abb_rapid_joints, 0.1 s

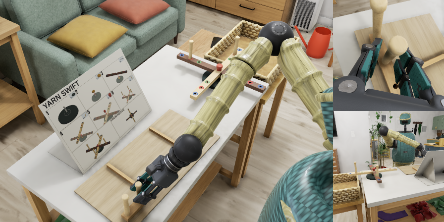R joints 112 12 72 126 61 37 62, 489 287 70, 19 65 -74, 96 -29 -1, 35. Torso joints 493. Base. Camera -99 581 1051, 61 -41 -68, -55 -83 1
MoveAbsJ [111.8,11.9,71.9,126.1,60.8,37.4,61.6], vmax, fine, tool0;
g_MoveTo 35.2;
Set_torso [493.1];
Set_base [0.0,0.0,0.0];

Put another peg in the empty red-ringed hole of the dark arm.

MoveAbsJ [111.1,11.8,71.6,126.1,59.7,37.7,62.1], vmax, fine, tool0;
Set_base [0.1,0.0,0.0];
